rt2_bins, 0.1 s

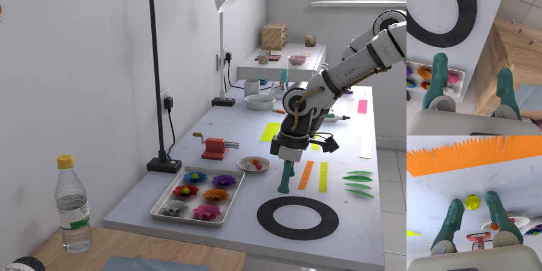R 499 -259 768, 36 3 -93, -9 100 0, 32. L 456 161 913, 11 0 -99, 0 100 0, 72. Camera 340 1081 1386, 30 -88 -37, -95 -31 -3

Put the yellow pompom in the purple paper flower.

0 128 128 128 128 128 128 205 128 128 128 128 128 128 0
